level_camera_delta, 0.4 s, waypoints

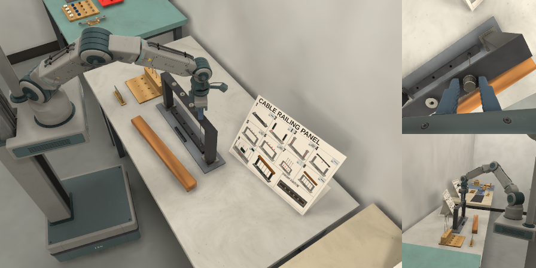R -2 978 910, 0 100 0, 5 0 -100, 28. Base. Camera 1220, 0 77 63, 100 0 0

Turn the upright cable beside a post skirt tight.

R500500500500501500474 B500500500
